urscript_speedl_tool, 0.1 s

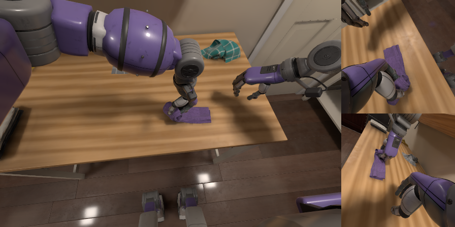R 268 425 293, 0 100 -1, -89 0 45, 29, tips 15 25 124, 21 69 125, 4 69 125, -12 70 121. L 13 452 236, -57 80 -20, -75 -60 -27, 10, tips 15 -32 125, 21 -57 125, 4 -56 125, -12 -51 122. Base. Head -6 63. Camera 1301, 0 89 45, 100 0 0

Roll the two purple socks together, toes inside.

speedl(in_tool([0.000, 0.000, 0.000, 0.00, 0.00, 0.00]), a=5) # right
rq_move(177) # right
set_thumb([0.000, 0.000, 0.000]) # right
set_index([0.000, 0.000, 0.000]) # right
set_middle([0.000, 0.000, 0.000]) # right
set_ring([0.000, 0.000, 0.000]) # right
speedl(in_tool([0.002, -0.003, -0.002, -0.23, -0.07, 0.07]), a=5) # left
rq_move(237) # left
set_thumb([0.000, 0.000, 0.000]) # left
set_index([0.000, 0.000, 0.000]) # left
set_middle([0.000, 0.000, 0.000]) # left
set_ring([0.000, 0.000, 0.000]) # left
set_base([0.000, 0.000, 0.00])
set_head([0.00, 0.00])
